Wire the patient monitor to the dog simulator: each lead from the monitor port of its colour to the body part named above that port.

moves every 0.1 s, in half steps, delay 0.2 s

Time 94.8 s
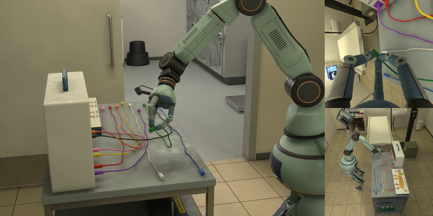C518 R488616574470566431547573549010t500481647i508504646m490504646e573520612

R437512546496536493500
R441524545498534492500
R441536545496536493500
R444546541496536493500
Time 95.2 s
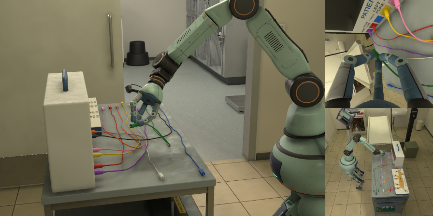C518 R474618585457565437562571532010t500481647i508504646m490504646e568524615

R447556538496536493500
R451562535496536493500
R449564531496534493500
R450554521498530494500
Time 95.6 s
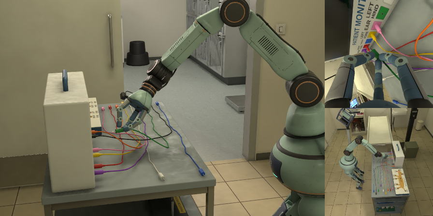C518 R462628594446566448572568511010t500481647i508504646m490504646e560532617

R451542510498524494500
R458530499499516496500
R465520497500508500500
R480508498
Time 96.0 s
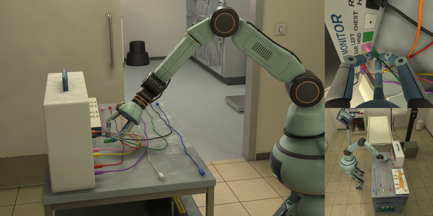C518 R451639598440567457576564494010t500481647i508504646m490504646e552540616

R493502498
hold
hold
hold
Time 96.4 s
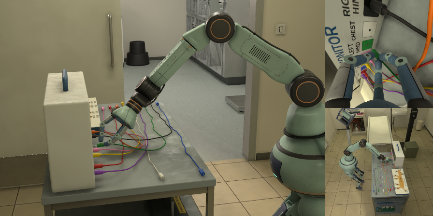C518 R447641598439567459576565492010t500481647i508504646m490504646e551542616

hold
hold
hold
R492500501499502503500
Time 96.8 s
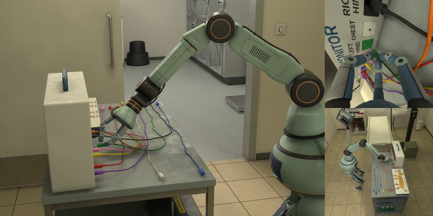C518 R447641598438567459576565492010t500481647i508504646m490504646e551542616

R485500501499502504500
R485500499
R487500498
R489500497
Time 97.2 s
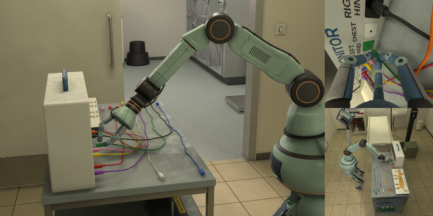C518 R445641598437566459575566492010t500481647i508504646m490504646e550544616

R489498497
R486498496
R484498497
R484500497
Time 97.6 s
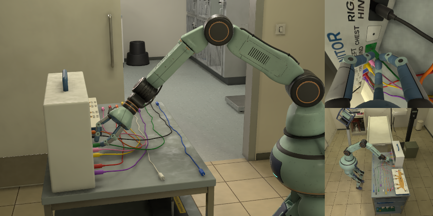C518 R443641598437566459575566492011t500481647i508505646m490505646e549545616

R484498497
R482498495
R480498496
R484500497
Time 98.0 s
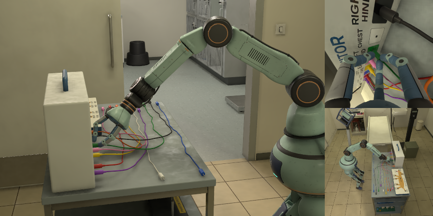C518 R441640597437566459575566492013t500481647i508508646m490508647e548547616

R489498497i493494496
Rm508494496
R491500499
R499502498i492492496
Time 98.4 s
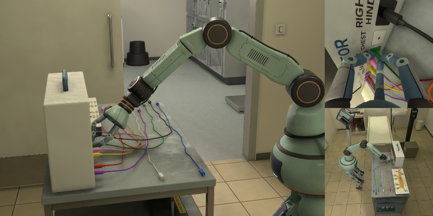C518 R439640597437566459575566492014t500481647i508509646m490510647e548547616

R508506499
R508506499
Ri492497497m508498497
Rm508500497
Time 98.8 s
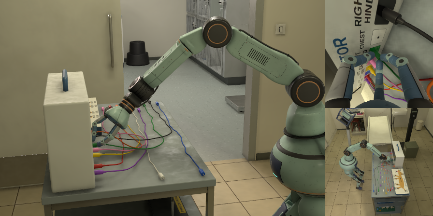C518 R440640597437566459575566492011t500481647i508505646m490505646e548546616

Ri492499497
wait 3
R513490506501498502500i511507500m492506500
R530480513501494502500i512508500m490507500
R545472515501484504500i514508500m489507500
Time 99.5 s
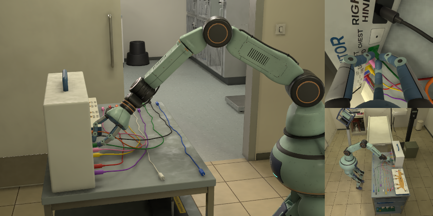C518 R441640597437566459574566492010t500481647i508504646m490505647e549545616

R551472508504472507500i505503501m495502501
R554478493506466506500m500499500
R553486476506464506500i498499500
R548490467507464508500i498499500m502499500
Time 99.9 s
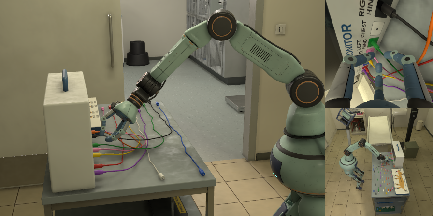C518 R451635599441564452572570505027t500481647i519511646m481511647e554538619

R547494464507464508500
R544496462506464506500
R544498462506464506500
R544498462506462506500
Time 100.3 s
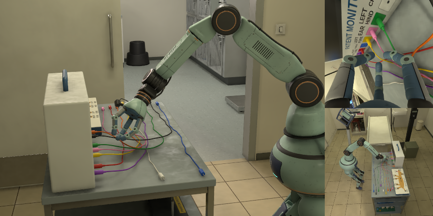C518 R462633591451564441563573527024t500480647i517510647m483510647e557535618

R543498463506464506500
R543498463504464507500
R543498463505464509500
R543500463507464508500
